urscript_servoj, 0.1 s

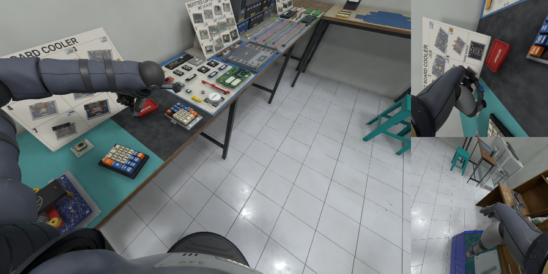R joints 88 146 -77 110 -99 66 -156, 109 -700 1008, 0 0 -100, 53 -85 0, 96, tips 15 -12 123, 21 106 124, 4 106 125, -13 107 122, -28 104 102. L joints 103 48 -110 107 61 -108 86, 505 348 932, -34 38 -86, -75 -66 1, 5, tips 18 -32 107, 18 -60 108, 6 -45 64, -10 -42 57, -22 -41 52. Torso joints 631. Base. Camera 125 12 1336, 61 10 -78, 16 -99 0
servoj([1.5427, 2.5531, -1.3485, 1.9136, -1.7291, 1.1598, -2.7267]) # right
rq_move(0) # right
set_thumb([0.015, -0.012, 0.123]) # right
set_index([0.021, 0.106, 0.124]) # right
set_middle([0.004, 0.106, 0.125]) # right
set_ring([-0.013, 0.107, 0.122]) # right
set_little([-0.028, 0.104, 0.102]) # right
servoj([1.7912, 0.8380, -1.9260, 1.8621, 1.0577, -1.8923, 1.4947]) # left
rq_move(242) # left
set_thumb([0.018, -0.032, 0.107]) # left
set_index([0.018, -0.060, 0.108]) # left
set_middle([0.006, -0.045, 0.064]) # left
set_ring([-0.010, -0.042, 0.057]) # left
set_little([-0.022, -0.041, 0.052]) # left
set_torso([0.631])
set_base([0.000, 0.000, 0.0000])

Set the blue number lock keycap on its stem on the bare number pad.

servoj([1.5431, 2.5530, -1.3484, 1.9121, -1.7275, 1.1601, -2.7282]) # right
servoj([1.8344, 0.5662, -2.0463, 1.6046, 1.2608, -1.8552, 1.6515]) # left
rq_move(253) # left
set_thumb([0.018, -0.035, 0.104]) # left
set_index([0.019, -0.056, 0.106]) # left
set_ring([-0.011, -0.042, 0.057]) # left
set_little([-0.021, -0.040, 0.053]) # left
set_base([0.000, 0.000, 0.0002])
